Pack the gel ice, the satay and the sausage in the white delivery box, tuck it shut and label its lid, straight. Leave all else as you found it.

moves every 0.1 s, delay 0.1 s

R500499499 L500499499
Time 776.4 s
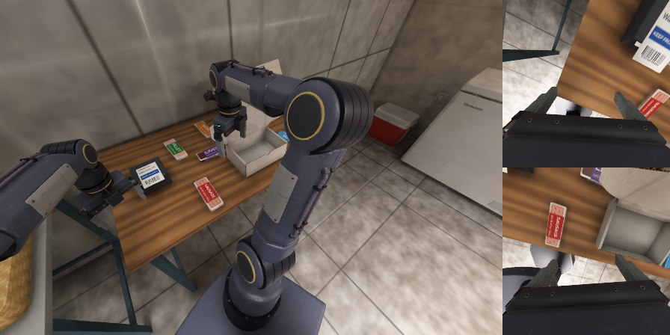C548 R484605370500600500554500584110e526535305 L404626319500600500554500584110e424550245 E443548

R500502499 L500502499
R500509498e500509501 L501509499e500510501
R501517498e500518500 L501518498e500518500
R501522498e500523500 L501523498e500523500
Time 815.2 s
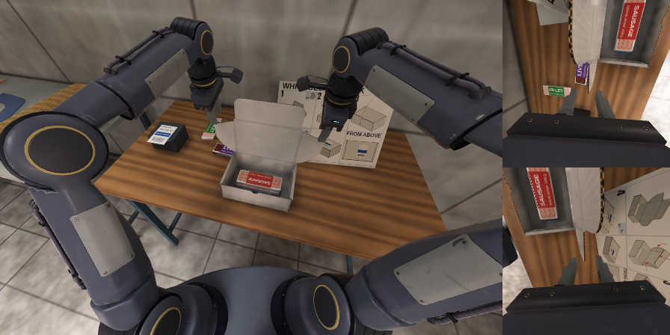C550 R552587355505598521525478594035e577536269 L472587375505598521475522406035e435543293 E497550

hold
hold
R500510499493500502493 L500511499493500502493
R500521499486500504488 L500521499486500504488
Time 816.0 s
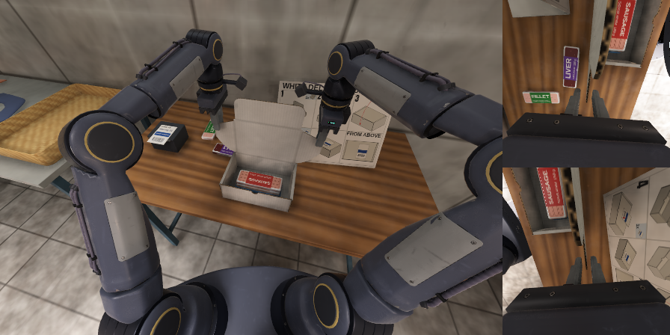C550 R552596355500600501525499597009e577538279 L472597375500600501475501403014e440549303 E497550

L499499498
R499500498500501500500 L499499498500499500500
R498500495500508500500 L498499495501492500500
R497500491500517500500 L498499491501483500500
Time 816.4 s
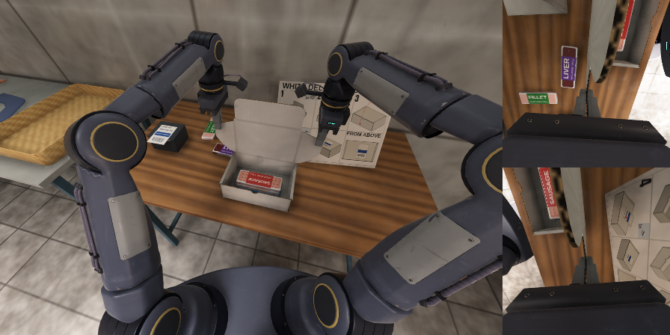C550 R552597354500600500527500596002e577538280 L472597375500600500476500403002e441550304 E497550

R492500484501530500500 L499499483501469499500
R487500479502542500500 L501499476502458499500
R481501476504550500500 L504501470503450497500
R477503476506553501500 L508502468505447496500
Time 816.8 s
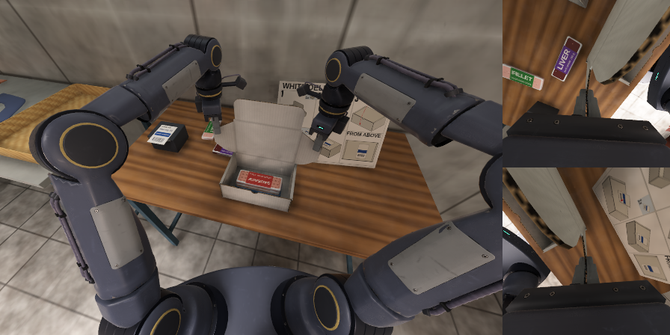C550 R548597348500600503568498574002e576536274 L472597368500600503523503403002e438545297 E497550

R473505479509553502500 L513504469507447494500
R471507481512553503500 L516506470509448491500
R471509485514549505500 L518508473510451489500
R474510488516542506500 L517510476511457487500
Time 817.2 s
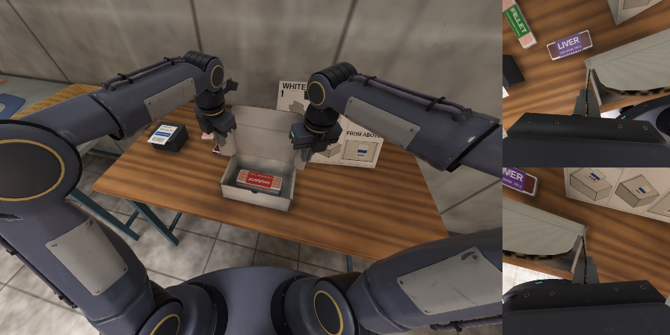C550 R538599340505599516600494506002e576534265 L477600356504599516584506446002e436537282 E497550

R481512489518528504500 L512511481513471488500
R486514487519518502500 L506514482516482489500
R491516487519507499500 L500516484518493492500
R494518486520502496500 L497518486519498494500
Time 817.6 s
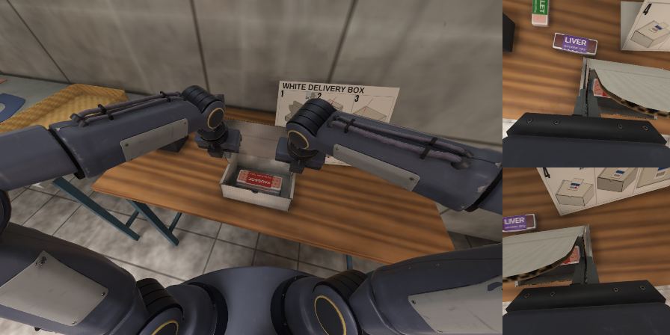C550 R531605336510592539595503469002e577534258 L481605349510591539598498481002e431533267 E497550

R496517488518500495500 L497517488517500496500
R497516490516500496514 L498515490515500496500
R498509494509500498500 L499510493509500498500
R499503497
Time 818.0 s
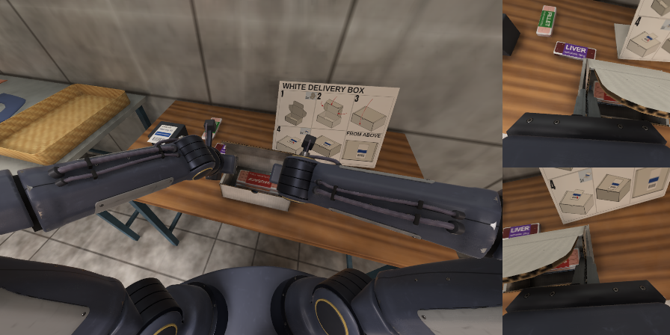C550 R530611332516578561595504469002e579535254 L480612345515578561598495481002e425533256 E497550

R499500499
hold
hold
R500498498500498501500
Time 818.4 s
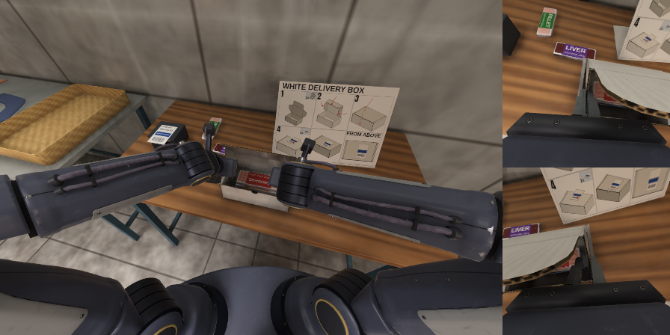C550 R530612331516578561595504469016e579535254 L480612345516577562598495481002e424533255 E497550

R500490492502493506500
R501482485503488511500
R509481484502482514500
R518485487501477514500
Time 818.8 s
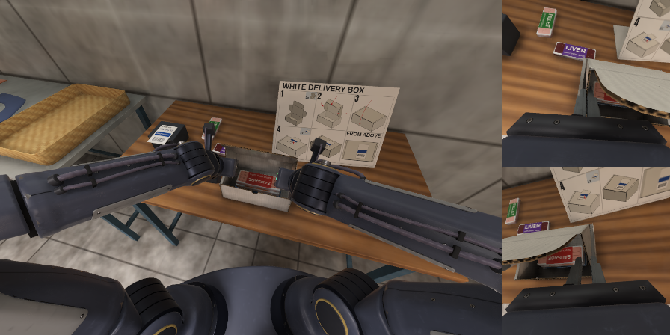C550 R530607328501577564597515481016e583537243 L480612345516577562598495481002e424533255 E497550

R521485498498475511484
R518482512493474505500
R515480525489472499500 L500500501499501500500
R507480536489471494500
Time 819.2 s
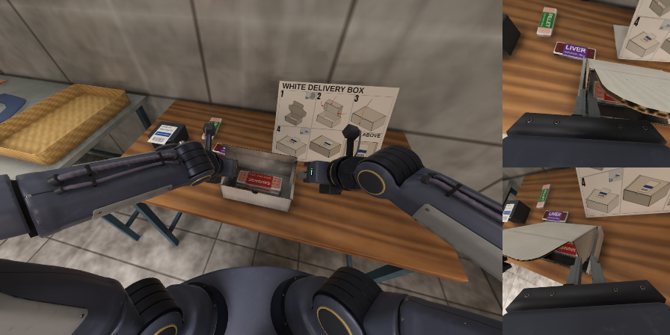C550 R538600330469579553595527514014e593547228 L480612344515577562598496481002e424533256 E497550

R496481541491471490500
R478494535494471486500
R466508525496474485500 L500501501500500501514
R474511511499484491500
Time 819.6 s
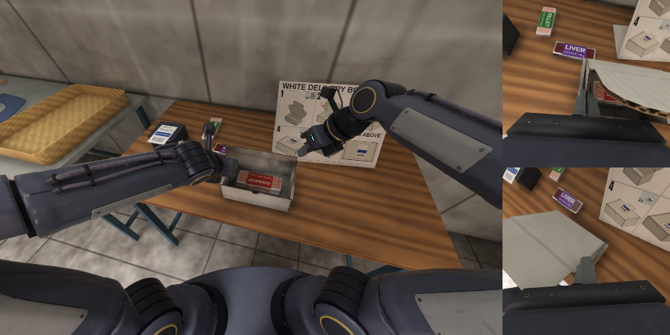C550 R533596344465589529585518549000e583536251 L480612344516578561598495481002e424533255 E497550

hold
R500500499
hold
hold
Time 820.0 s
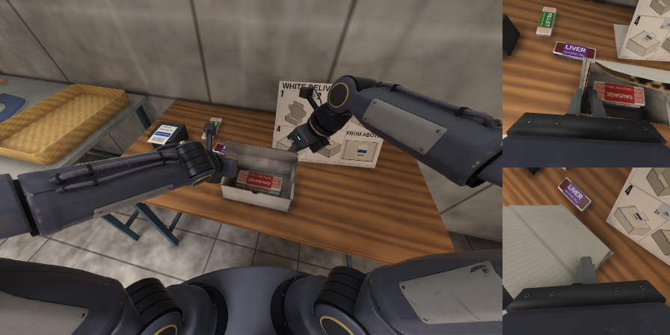C550 R529598346467591525581514557000e576534259 L480612344515578561598496481016e424533256 E497550

R500500499500499499500 L499498499500501499500
R498501498501492498500 L497492494498505495500
R496502497502486497500 L495486489497509490508
R496504496502489497500 L491484489496511486500
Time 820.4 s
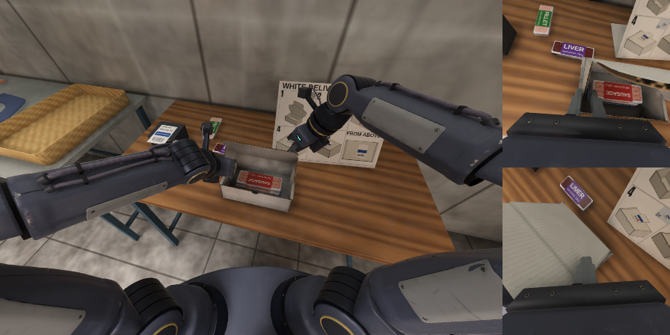C550 R528598346467591523577512563000e575534259 L479611343521578559597491477016e423533254 E497550

R496504495501495499500 L488487491496511485500
R497504495 L486488493495510484524
R497507491 L480486495489505478500
R496511488 L474482499481497471500
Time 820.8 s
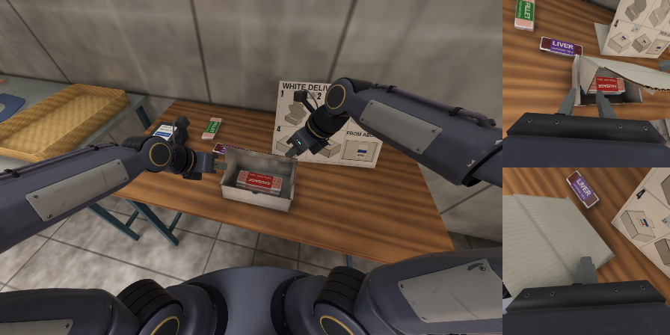C550 R528600344467592522573510568000e575534260 L474605340545574549588469465040e418535244 E497550

R495516484 L478479502477491471500
R495520483 L490481502477487478500
R496521484 L498484501477485483500
R497520488 L501484501476485484500
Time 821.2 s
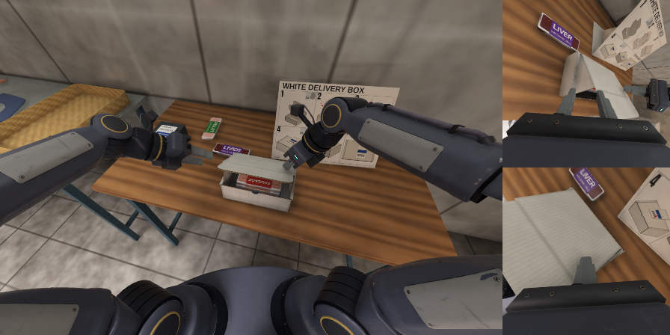C550 R526607338467592522573510568000e578534257 L467598341566567535573432493040e419535246 E497550

R499508494 L502484501476485484500
R501495501 L503484501475485484500
R502484507500496499500 L504484501475486485500
R502480511501491498500 L506484501475487485500
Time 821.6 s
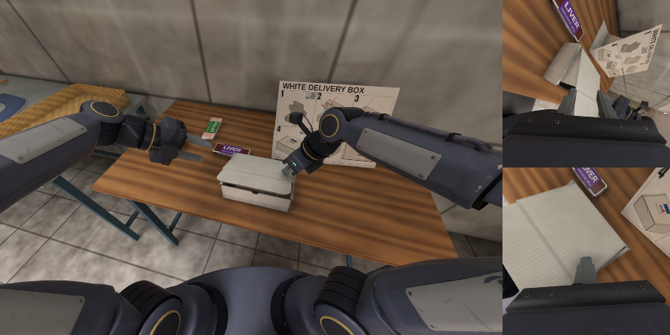C550 R526608337467592522572510568000e578535256 L468591341573562527554422533040e420534249 E497550

R502479515503487497500 L508484501475487485500
R503480516504485497500 L509484500475487485500
R505482517503483498500 L508486500479489487500
R507483518502482498500 L506488500484492490500
